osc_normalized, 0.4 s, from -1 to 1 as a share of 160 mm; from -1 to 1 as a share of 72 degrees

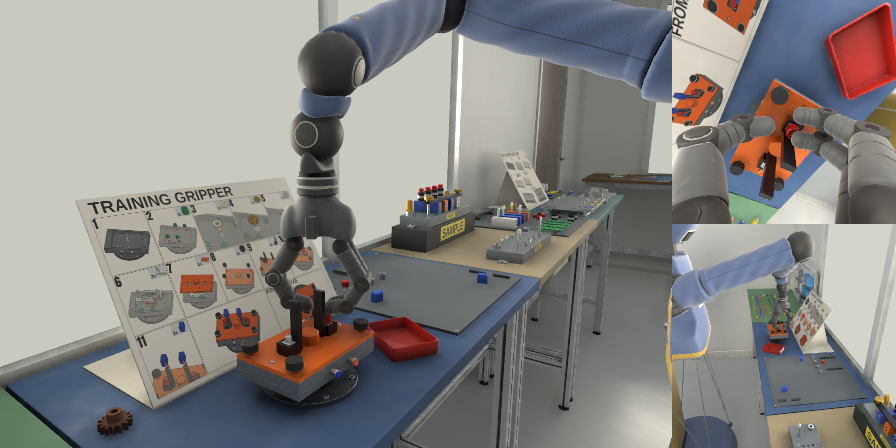R 601 133 81, -1 1 -100, -89 -45 0, 20, tips 0 -22 158, 15 20 160, -15 20 156. Base. Camera 185 647 342, 59 -79 -19, -80 -60 -1

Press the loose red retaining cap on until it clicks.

[0.002, 0.001, 0.034, 0.000, 0.000, 0.000, 0.73, 0.000, 0.000, 0.000, 0.000, 0.000, 0.000, 0.000, 0.006, 0.017, 0.000, 0.000, 0.000]
